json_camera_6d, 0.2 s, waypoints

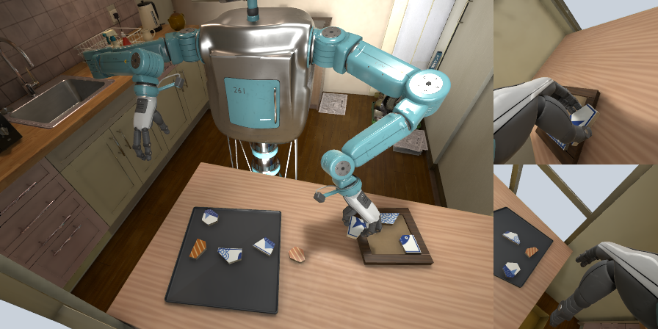R -268 -64 760, 10 69 71, -28 71 -65, 96, tips 15 -12 123, 21 106 124, 4 106 125. L 323 186 745, 8 69 72, -78 -40 47, 36, tips 15 -18 125, 21 -68 126, 4 -70 126. Base. Camera 765, -10 -69 -71
{"right": {"position": [-0.268, -0.064, 0.760], "rotation": [0.955, 0.139, -0.264, -0.282, 0.706, -0.649], "gripper": 0.096, "thumb": [0.015, -0.012, 0.123], "index": [0.021, 0.106, 0.124], "middle": [0.004, 0.106, 0.125]}, "left": {"position": [0.323, 0.186, 0.745], "rotation": [-0.615, 0.601, -0.510, -0.784, -0.402, 0.472], "gripper": 0.036, "thumb": [0.015, -0.018, 0.125], "index": [0.021, -0.068, 0.126], "middle": [0.004, -0.070, 0.126]}, "base": [0.000, 0.000, 0.000]}

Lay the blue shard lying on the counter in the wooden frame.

{"right": {"position": [-0.268, -0.064, 0.760], "rotation": [0.955, 0.139, -0.264, -0.282, 0.707, -0.649], "gripper": 0.096, "thumb": [0.015, -0.012, 0.123], "index": [0.021, 0.106, 0.124], "middle": [0.004, 0.106, 0.125]}, "left": {"position": [0.351, 0.196, 0.738], "rotation": [-0.485, 0.655, -0.579, -0.871, -0.303, 0.387], "gripper": 0.021, "thumb": [0.015, -0.025, 0.123], "index": [0.020, -0.065, 0.125], "middle": [0.004, -0.067, 0.124]}, "base": [0.000, 0.000, 0.000]}
